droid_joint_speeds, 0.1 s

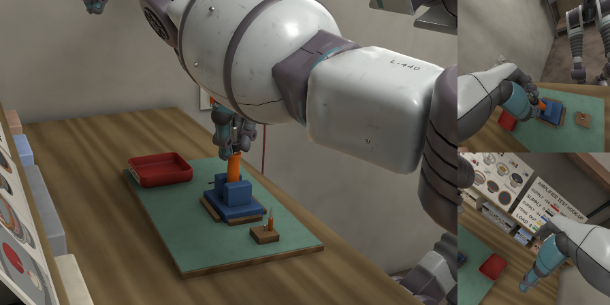R joints 55 136 -24 132 107 -31 30, 535 -450 315, 0 0 -100, 100 0 0, 119, tips 21 -14 152, 30 130 154, 6 130 155. L joints 115 12 -82 103 112 -78 -59, 491 -205 125, 0 0 -100, 85 53 0, 22, tips 21 -36 153, 34 -79 154, 9 -79 154. Torso joints 293. Camera 963 510 451, -51 -78 -37, -84 54 2

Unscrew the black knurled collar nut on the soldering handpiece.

[0.03, 0.00, 0.01, 0.00, 0.02, -0.02, -0.01, 0.00, 0.000, 0.000, 0.000, 0.000, 0.000, 0.000, 0.000, 0.000, 0.000, 0.05, 0.29, -0.05, 0.40, -0.42, 0.69, 1.18, 0.87, 0.001, -0.010, 0.000, 0.000, 0.013, 0.000, 0.000, 0.015, 0.000, -0.008]
